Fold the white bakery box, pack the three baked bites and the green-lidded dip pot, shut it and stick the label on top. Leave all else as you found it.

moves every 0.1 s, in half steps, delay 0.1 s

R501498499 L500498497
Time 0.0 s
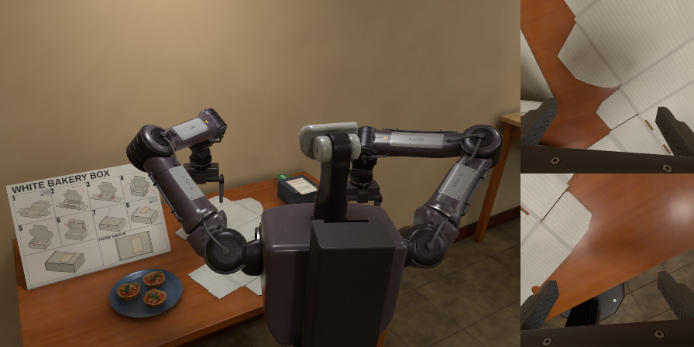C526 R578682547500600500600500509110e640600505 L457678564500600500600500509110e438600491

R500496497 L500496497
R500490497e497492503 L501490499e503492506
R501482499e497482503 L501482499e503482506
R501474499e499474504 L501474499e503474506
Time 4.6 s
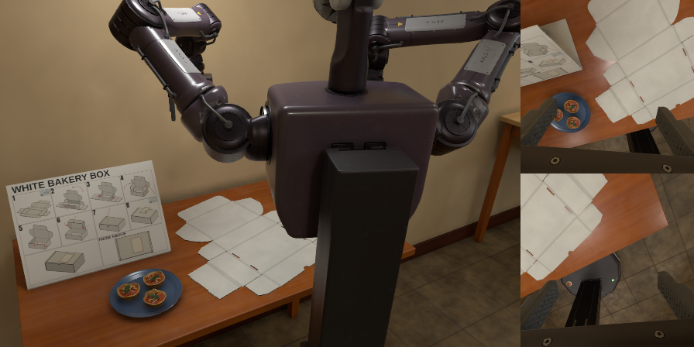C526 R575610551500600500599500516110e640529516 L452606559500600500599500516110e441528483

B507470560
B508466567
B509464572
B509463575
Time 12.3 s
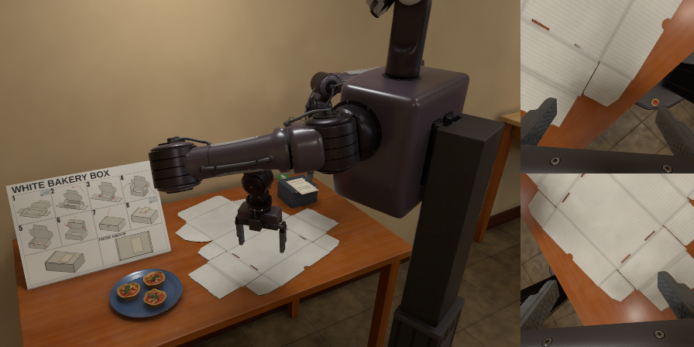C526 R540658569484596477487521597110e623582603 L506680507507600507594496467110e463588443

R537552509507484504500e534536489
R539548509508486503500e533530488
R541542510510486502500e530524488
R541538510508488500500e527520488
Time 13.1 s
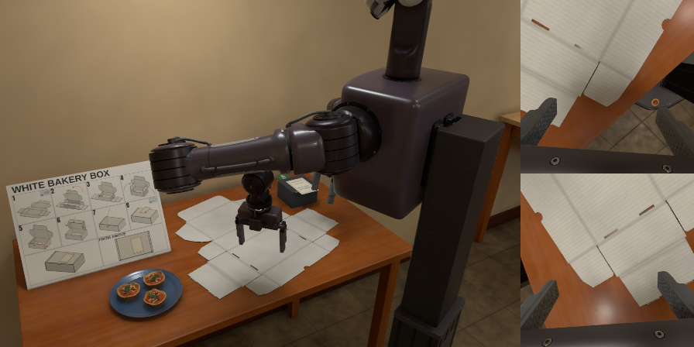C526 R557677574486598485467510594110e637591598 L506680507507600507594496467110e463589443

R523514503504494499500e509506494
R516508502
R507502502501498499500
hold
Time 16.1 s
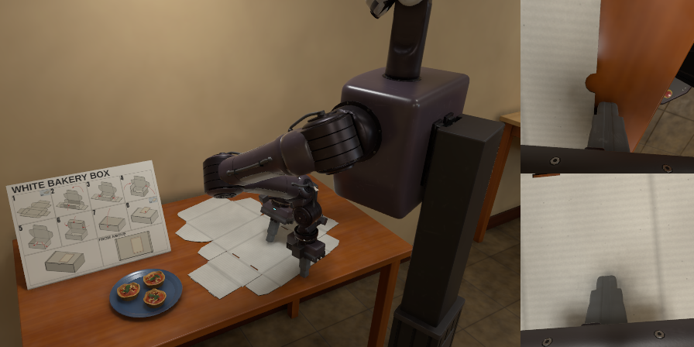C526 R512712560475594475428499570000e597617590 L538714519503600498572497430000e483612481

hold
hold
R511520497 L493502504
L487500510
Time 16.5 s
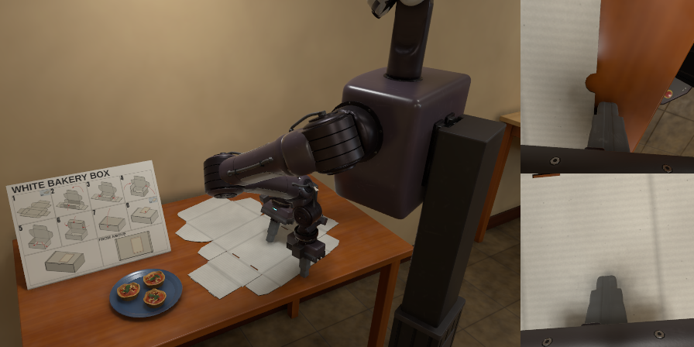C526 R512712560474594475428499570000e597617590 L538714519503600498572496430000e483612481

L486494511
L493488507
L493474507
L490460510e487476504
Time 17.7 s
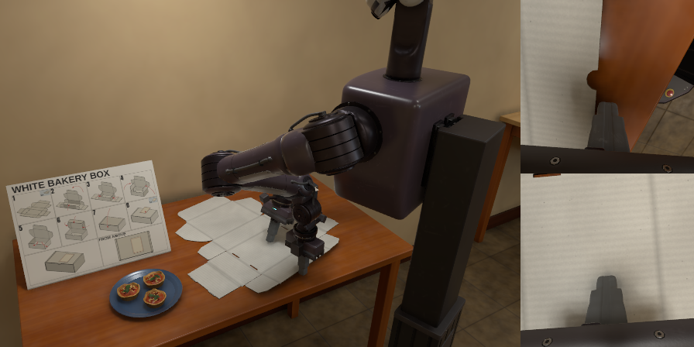C526 R512712560474594476428499570000e597617590 L537712519500600501572501430000e482611480

L481464515515500513500
L474450522515500516500
L461448532513498513500e489464511
L451456539508498509500
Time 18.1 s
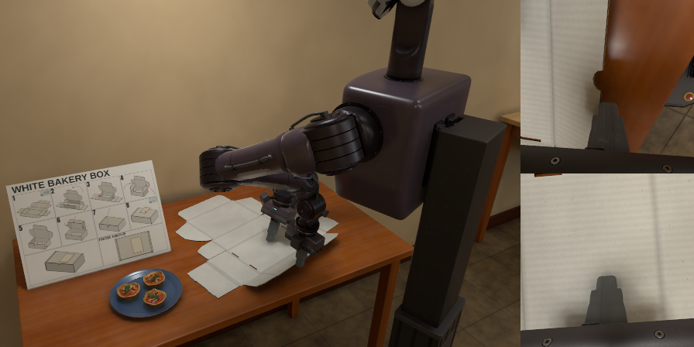C526 R512712560474594476428498570000e597617590 L533703522491599510571513431000e479606481

L439468540501498501500
L427484537493498493500
L422502531486498488500
L426512524485498487500
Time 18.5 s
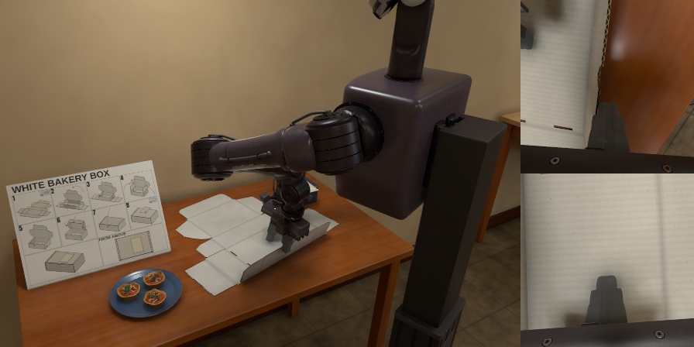C526 R512712561474594476429498570000e597617590 L520699530496600505572507430000e475600478

L438518519487500487500
L443522513490500490500
L463518508
L482510495499498501500
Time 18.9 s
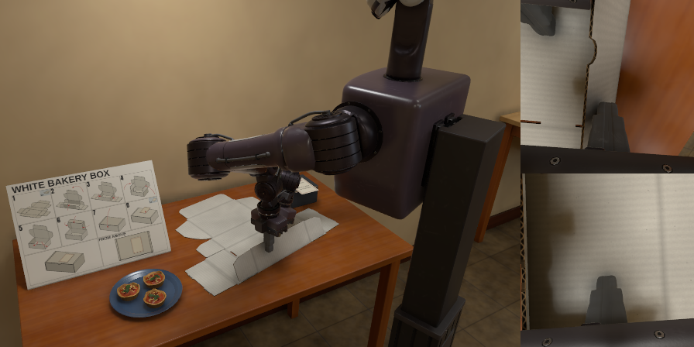C526 R512712561474594476428498570000e597617590 L510703533504600498571496430000e474600478

L503490460504498507500
L521476421511498514500e471486450
Re490502496 L531486397519500523500e473494440
L534506389525500526500e483514436
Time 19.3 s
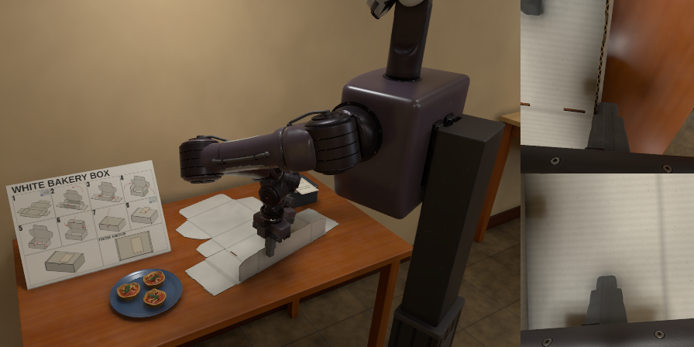C526 R512712561474594476428498570000e597617590 L514700519493600507571509431000e470598468

L517528394527500524500e488520431
L491540411527500524500e487508432
L460542439521500522500e487490443
L435538471515500519500e489484457
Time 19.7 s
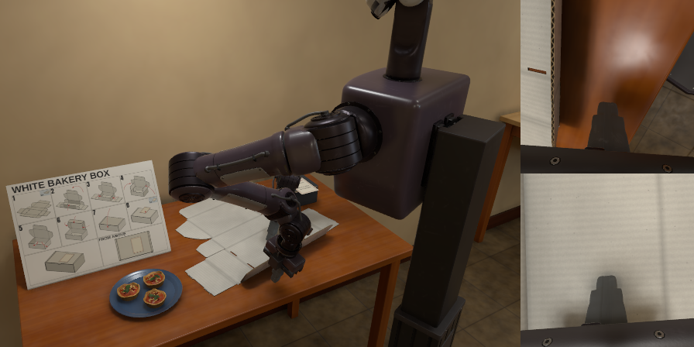C526 R512712561474594476428498570000e597617590 L513708500476594524567534435000e467600454

L425524517513500513500e492492457
L428510556e501510455
L437500573497500494500e506520466
L442496576486500486500e506514506
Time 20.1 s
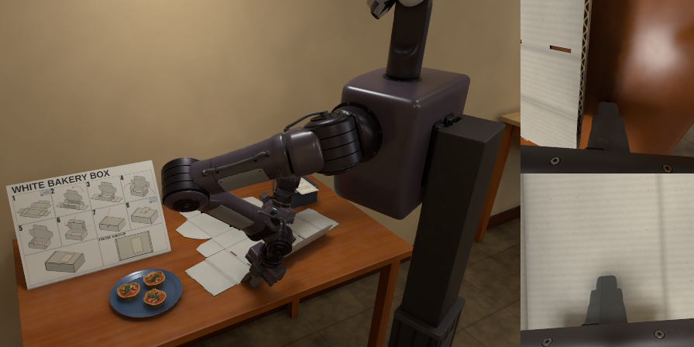C526 R512712561474594476428498570000e597617590 L497711509472592528566539436000e467601446

L465496582479500478500e508510557
L493496590475500474500
L527496585476500470500
L554494570482500467500
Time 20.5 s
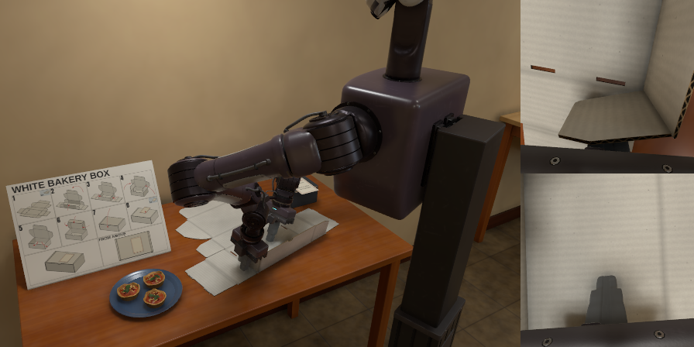C526 R512712561475594476428498570000e597617590 L494711527491599512571515431000e470604461

L572498542492500472500
L576502515499500476500
L562504495502500484500
L543502484
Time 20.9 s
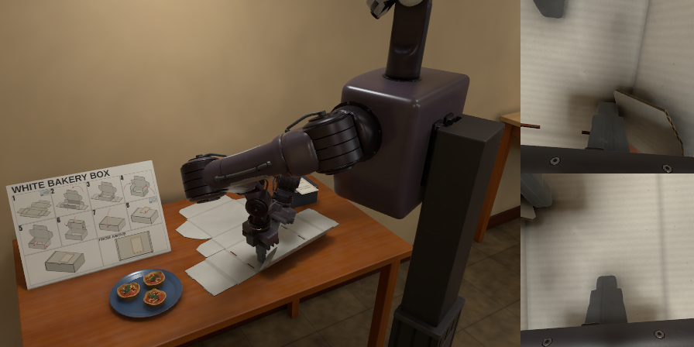C526 R512712561474594476428498570000e597617590 L508711532508599508572500431000e473608466

L524500485
L509500492
L479496498496486504500e500494508
L445492501489466511500e500488517
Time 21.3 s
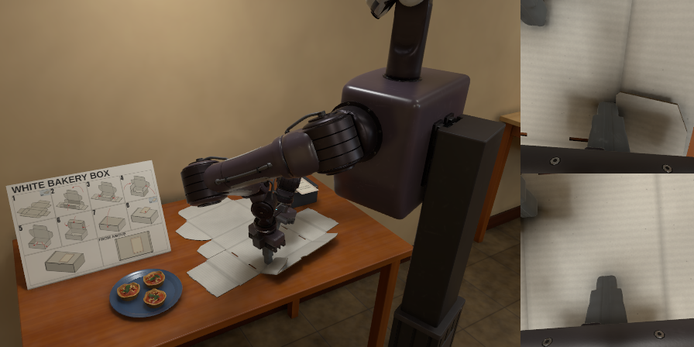C526 R513712560475594476428499570000e597617590 L510711531507599508575500434000e473608466

L415494499489444508500
L402498494494426500500
L395502493497416497500
L395500496499412499500
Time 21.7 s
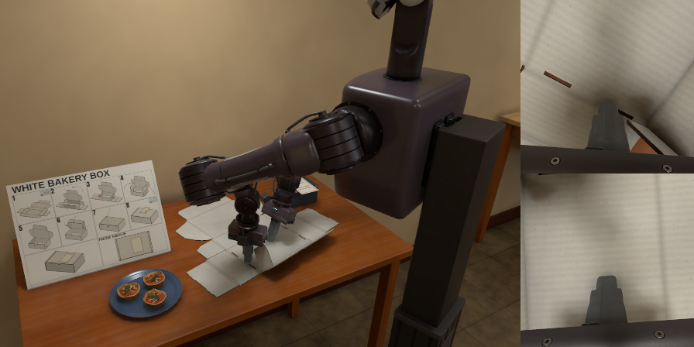C526 R513712560475594476428499570000e597617590 L489710530502600504598499481000e472608463

L395500499500410497500
L398500501500410497500e499502496
L402500506499416499500e503500511
L412498510499424499500e508502523
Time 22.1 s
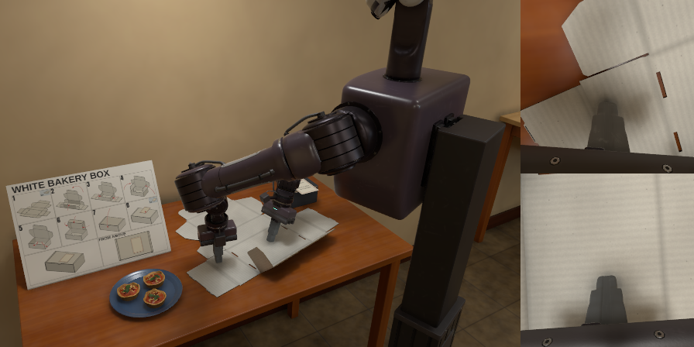C526 R513712560475594476428499570000e597617590 L467710530501600504589497546000e472609461

L438500510499442504500
L467502509497462514500
L489502505497482514500
hold
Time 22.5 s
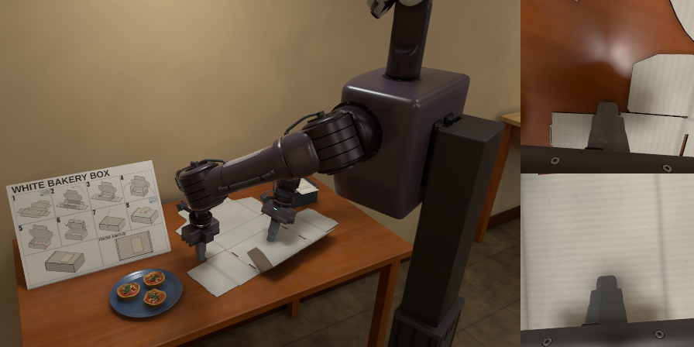C526 R513712560475594476428499570000e597617590 L458711532494600502570503572000e474610465

L500500500500500500500
hold
L500498500500500500500
hold
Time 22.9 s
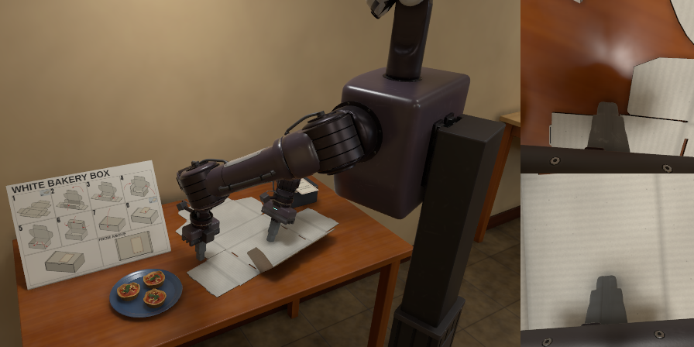C526 R513712560475594476428499570000e597617590 L458711532494600502569503572000e474610465

L500500500
L498508507500502500500
L497514517500504500500
L500514517
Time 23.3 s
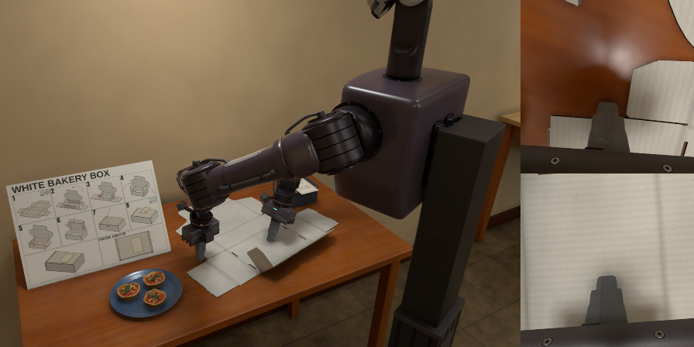C526 R513712560475594476428499570000e597617590 L457712534494600502570503571000e475610468

L504510510
L508506506
L511502509
L511498509
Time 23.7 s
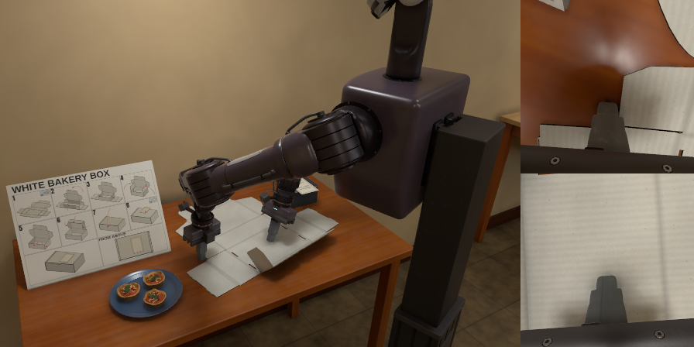C526 R513712560475594476428499570000e597617590 L458714536493600502570504571000e476611470

L508492506
L507478504
L508464506
L514456512
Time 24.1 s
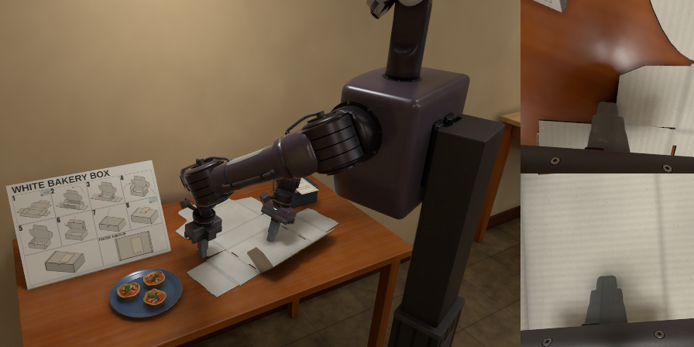C526 R513712560475594476428499570000e597617590 L459710537493600501570504571000e475610469

L517454514
L504478501
L483510483
L480538480501500499500
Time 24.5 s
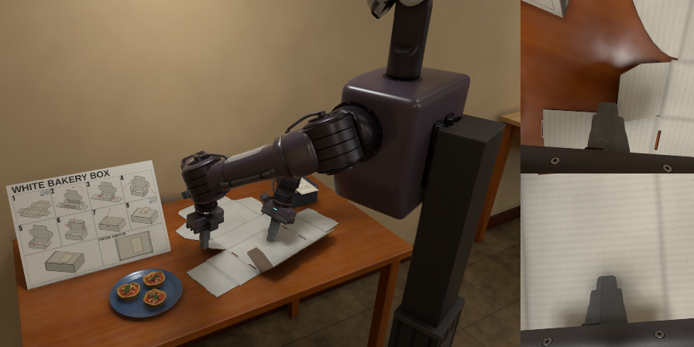C526 R513712560475594476428499570000e597617590 L459705537493600502571504571000e474608468

L493550493503500497500
L507532504507500493500
L513498510511500489500
L515470513514500486500e486488480
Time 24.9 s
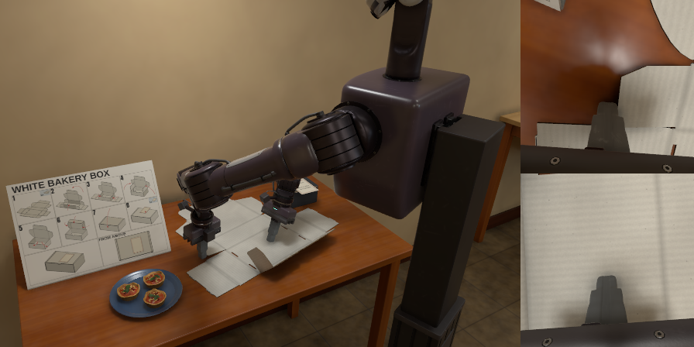C526 R513712560475594476428499570000e597617590 L459711537498600506570497571000e475611466

L522454520516500485500
L532450530513500487500
L540456539510500490500
L553470552507502493500
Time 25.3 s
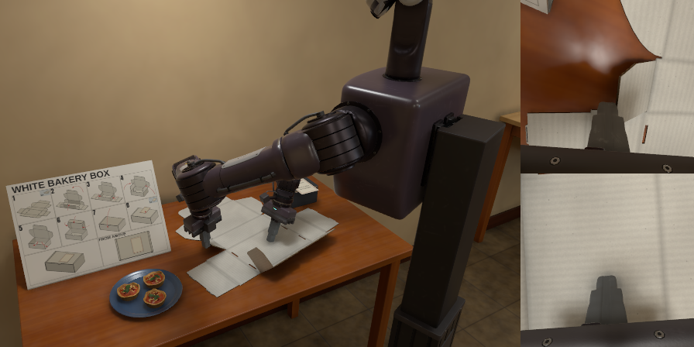C526 R513712560475594476428499570000e597616590 L464701542507599516569484570000e472608463

L559486557504500496500
L559504557503500497500
L552520550
L546534542507500493500
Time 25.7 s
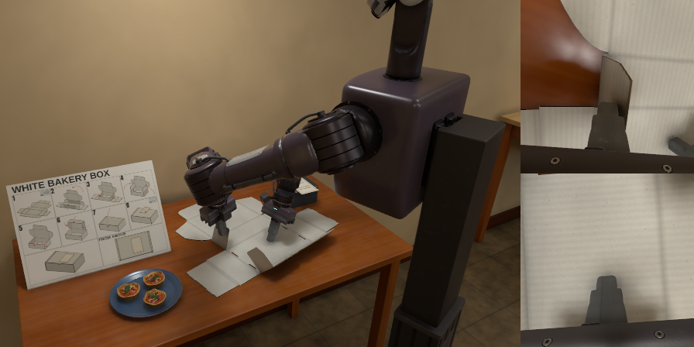C526 R513712560475594476428499570000e597616590 L476702554509598518570481569000e477611472

L541542536514500486500
L527540524516500485500
L513532513513500487500
L504518504507500493500
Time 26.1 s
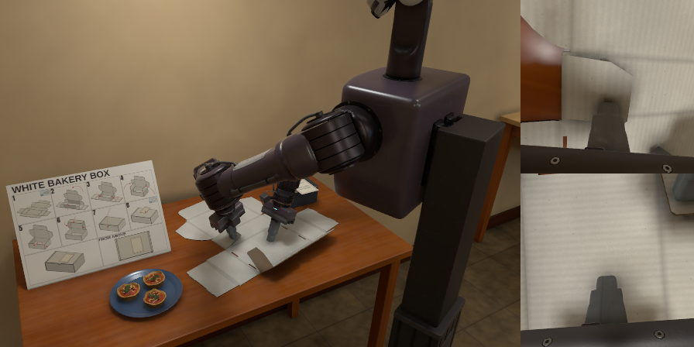C526 R513712560475594476428499570000e597616590 L482710560519594527567467567000e481616474

L501504499
L504494487499500504500
L509488472496500510540e482494473
L522488459493510515540
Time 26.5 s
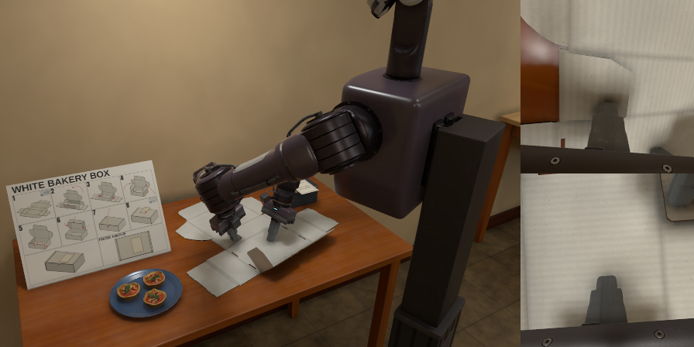C526 R513712560475594476428499570000e597617590 L484710558517595527568470567000e480616470

L539490457490526521540
R514502509503502494500 L550494460486556522540
R524480524507504490500 L551498464481586521540
R553470538512504486500 L551500475483600520540
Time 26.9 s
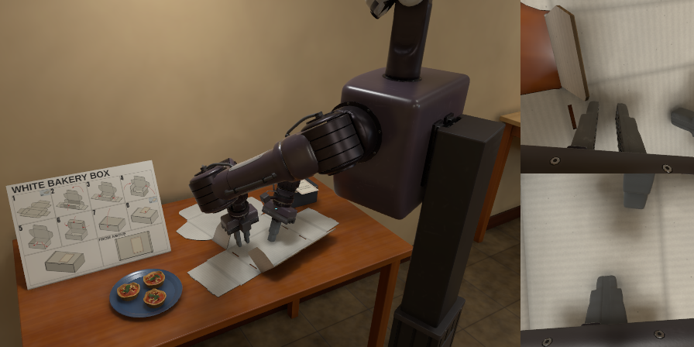C526 R515711563478595479429500571000e598615591 L493709549509599512593488536033e478613472

R586476539517502483500 L557500484488600520540e516474560
R607490538520500480500 L554504489493598515540e518476555
R611498540520500480500 L548510495494596511540e523482553
R610504541517500480500 L533512502497590506529e522484543
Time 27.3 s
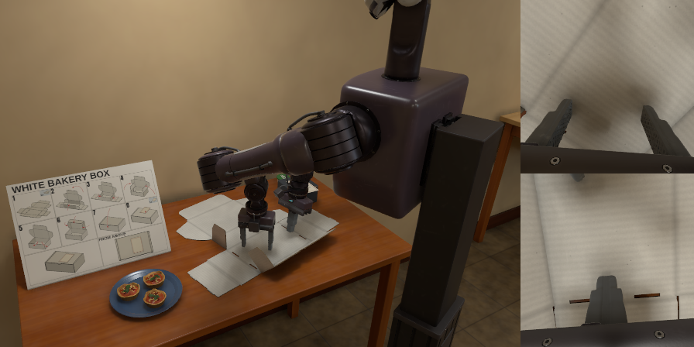C526 R536708572491599492430499571000e608610596 L504710547501600501593500462091e482608483

R607506541517500483500 L517514506499580501500
R608506534517500495500 L504514504500550500500
R613506521515500507500 L501512499500518500500
R605506490518498516500 L501510496
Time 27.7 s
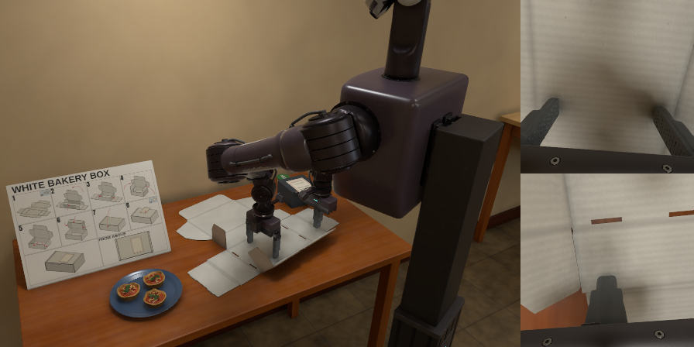C526 R560710580495600505430494571000e627604597 L506713549500600500571500429105e484607488

R588506456521498522500 L504510493501500499500
R562504443521500522500 L503514492
R533502445518500519500 L503516492
R512504449517500517500e514506492 L504520490
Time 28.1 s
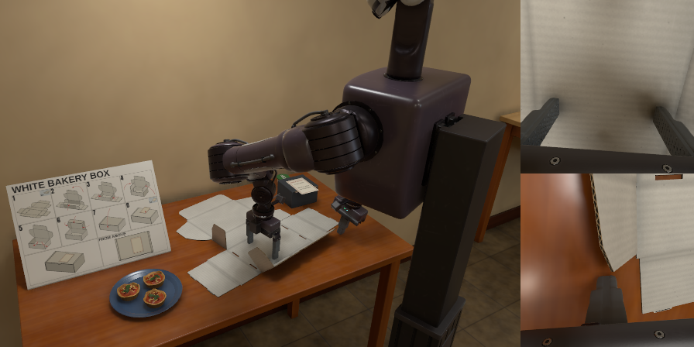C526 R575710570481596519432473568000e643598593 L506713549500600501571500429105e484607487

R498502455515502516500 L503520489
R467500468513502513500 L503522489
R438500491510500510500
R420500527507500507500
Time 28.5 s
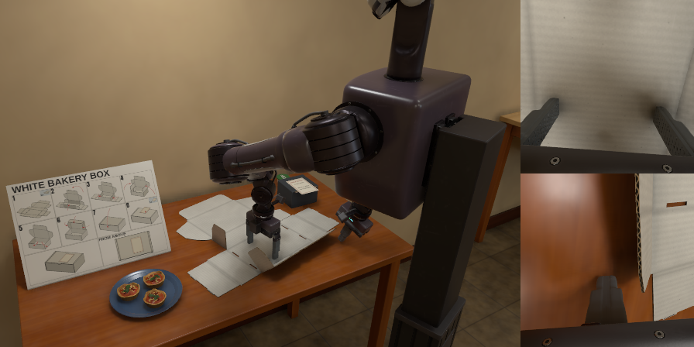C526 R569711564472592528435460565000e639605592 L506713549500600501571500429105e484607487

R419500551
R429498553496500496500
R439496546487500490500
R439494534483500486500
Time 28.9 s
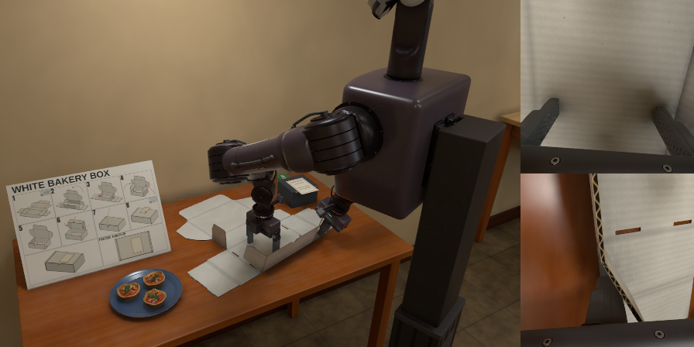C526 R553711574474593526434463566000e632609593 L506713549500600501571500429105e484607487

R429496513479500478500e409534504
R421496490475500474500
R426494464471500478500
R443496438469500485500
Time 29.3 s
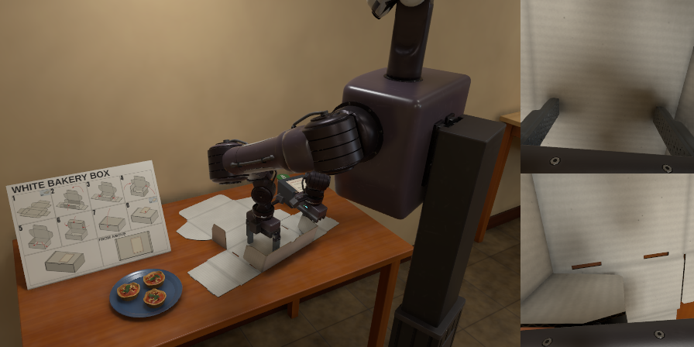C526 R537711573489599508430487570000e612616592 L506713549500600501571500429105e484607487

R467500426472500494500
R490502426477500500500
R509504444487498501500
R516502465
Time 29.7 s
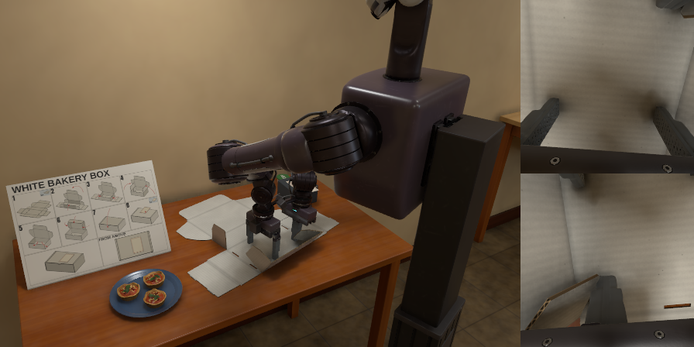C526 R534711559491599492429500571000e607620589 L506713549500600501571500429105e484607487

R512502483500500500500
R504500501501504499500
R500496534509522492500
R498492564513542487500
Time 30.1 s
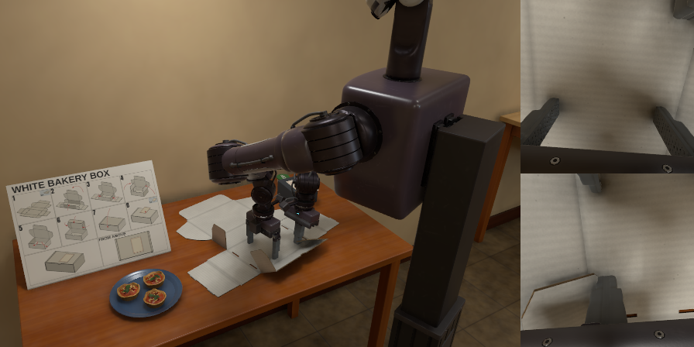C526 R535711560493600495435499576000e607621589 L506713549500600501571500429105e484607487

R499494585506562492500
R503498598499576496500
R506500603497584497500
R501500602499590499500
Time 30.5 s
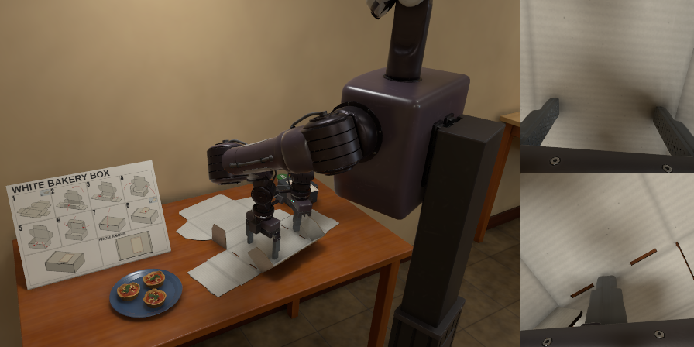C526 R536710581496600499484501599000e608619590 L506713549500600501571500429105e484607487

R497500600497592500500
R494498600497588500500
R492498595499582499500e473492504
R488498579499572499500
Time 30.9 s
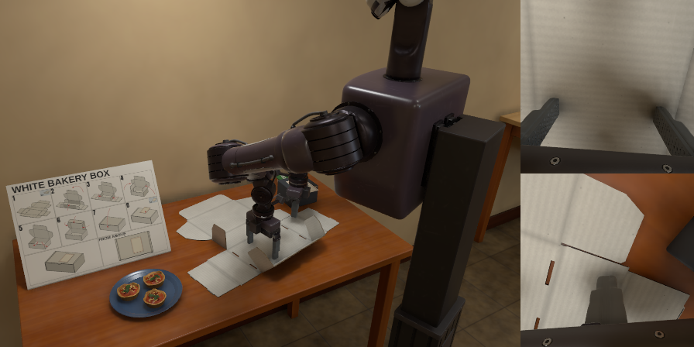C526 R535711603496600499549503587000e606618591 L506713549500600501571500429105e484607487

R488500551509552497500
R491502523516532496500
R496500507511514497500
R497498500
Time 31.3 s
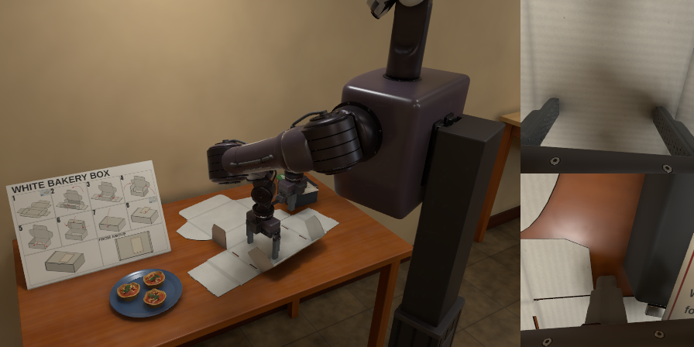C526 R533711610499600506571497570000e603619590 L506713549501600501571500429105e484607487

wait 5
R499500499
hold
hold
hold
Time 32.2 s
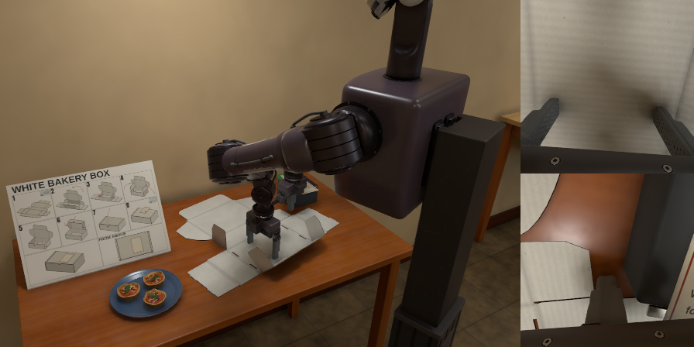C526 R532711611499600506571496571000e602619590 L506713549500600501571500429105e484607487

R501508496
R502514493
R500514492
R496510493
R492506491
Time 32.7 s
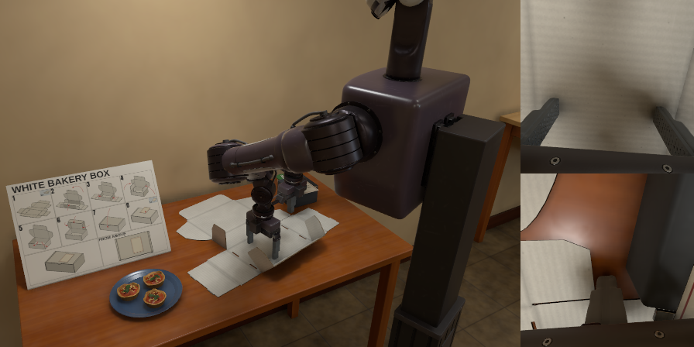C526 R532714610499600506571496571000e602620589 L506713549500600501571500429105e484607487

R489500489
R487496487
R493490493
R492474491
